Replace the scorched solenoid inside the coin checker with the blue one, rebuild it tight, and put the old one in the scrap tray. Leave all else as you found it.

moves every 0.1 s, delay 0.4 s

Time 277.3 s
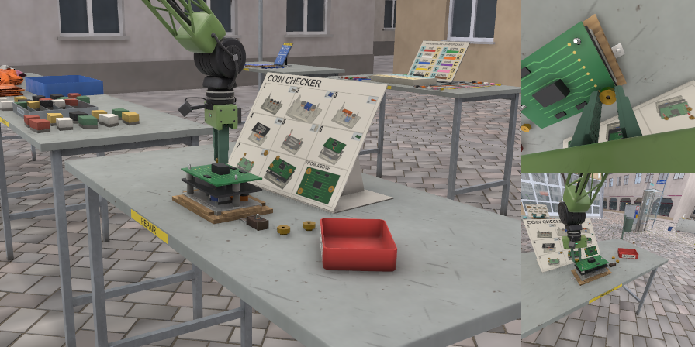C513 R477579596500600500482500598023e409443537

R500500499500525500500
hold
hold
R500500499500503500500
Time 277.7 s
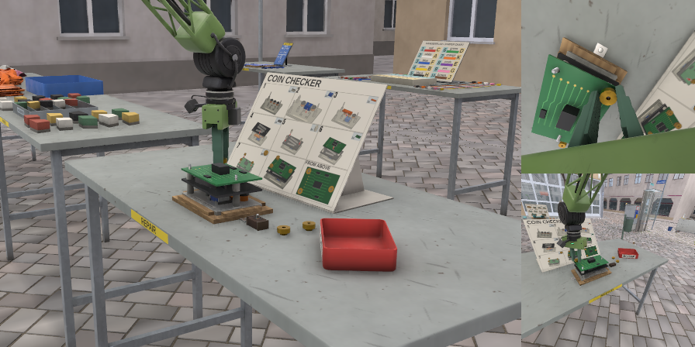C513 R477579596500600500541500591024e409443537

R500500499500516500500
R500500499500531500500
R500500499500533500500
R500500499500520500500
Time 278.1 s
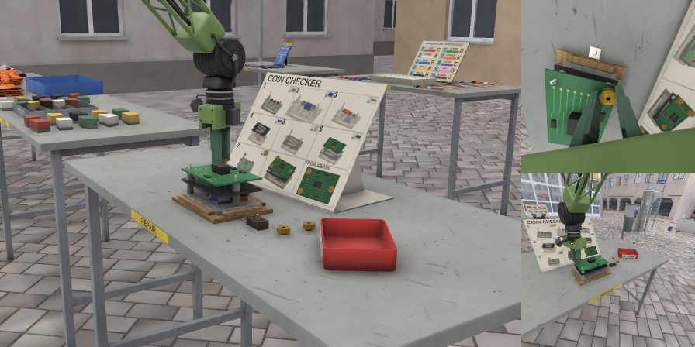C513 R477579596500600500550500587023e409443537

hold
hold
R499500499499501501510
R499500499499501501508
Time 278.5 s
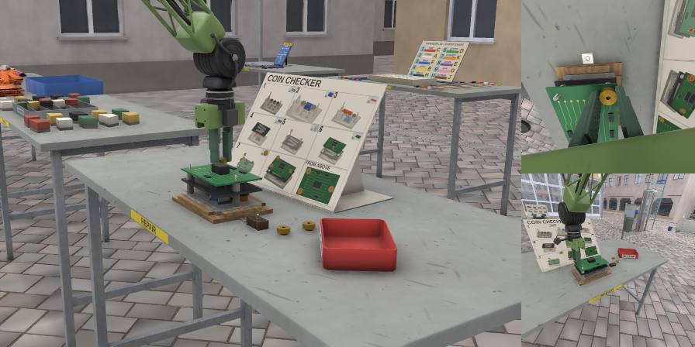C513 R478579596500600500577499564025e409443537

R499500499500500500500
R499500499500500500500
hold
hold
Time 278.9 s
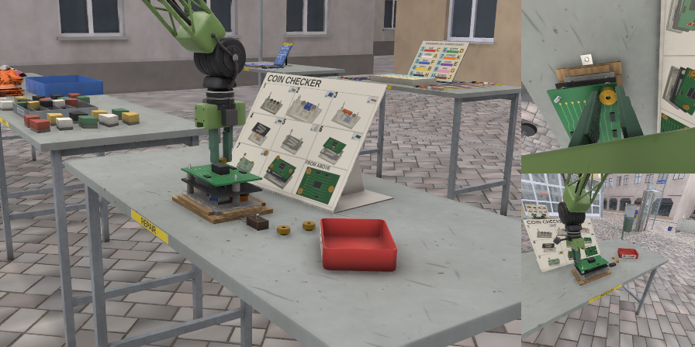C513 R478579596500600500578500563025e409443537

R500500500
hold
R500500500500499500500
R500497500500494500500
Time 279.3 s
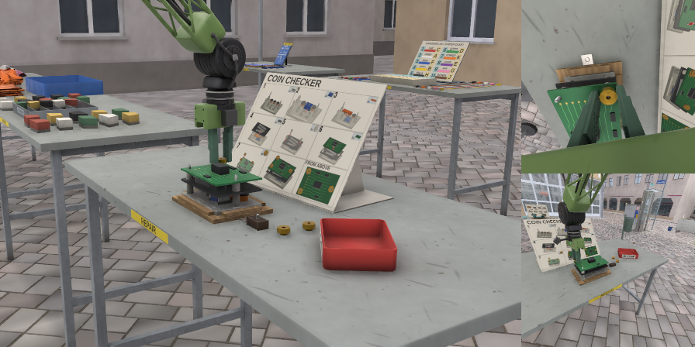C513 R477579596500600500578500563033e409443537

R500494500500486500500
R500490500500477500500
R501486498500470500500
R506483488500466500500
R514482475500465500504
